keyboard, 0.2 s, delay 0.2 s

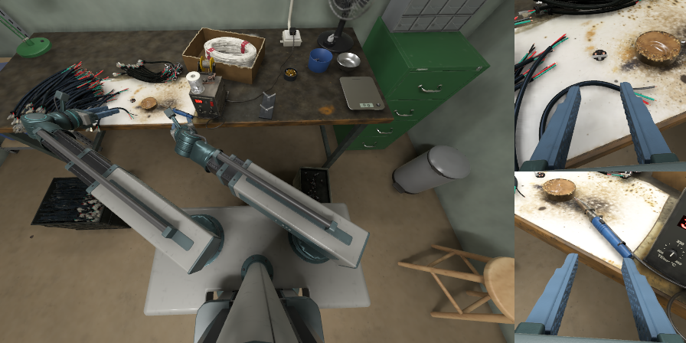R -308 557 468, -42 50 76, 87 -1 49, 49. L -634 568 547, 23 54 81, 96 0 -27, 44. Camera 621, 0 91 41, 100 0 0

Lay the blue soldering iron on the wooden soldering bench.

esc
